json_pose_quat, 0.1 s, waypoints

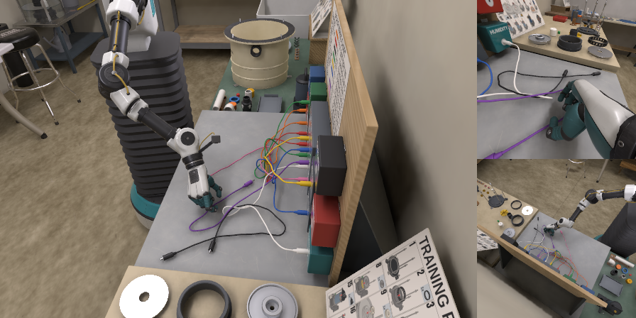R 274 -778 810, 48 -13 -87, -25 -97 0, 22, tips 16 21 106, 17 72 108, 6 43 74, -10 40 67, -21 39 60. Base. Camera 306 -1494 1583, 4 77 -64, 99 -10 -5
{"arm": {"position": [0.274, -0.778, 0.810], "rotation": [0.034, 0.959, -0.120, 0.255], "gripper": 0.022, "thumb": [0.016, 0.021, 0.106], "index": [0.017, 0.072, 0.108], "middle": [0.006, 0.043, 0.074], "ring": [-0.010, 0.040, 0.067], "little": [-0.021, 0.039, 0.060]}, "base": [0.000, 0.000, 0.000]}

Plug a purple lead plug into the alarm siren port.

{"arm": {"position": [0.280, -0.774, 0.818], "rotation": [0.036, 0.958, -0.125, 0.256], "gripper": 0.031, "thumb": [0.015, 0.011, 0.112], "index": [0.016, 0.082, 0.113], "middle": [0.006, 0.044, 0.074]}}
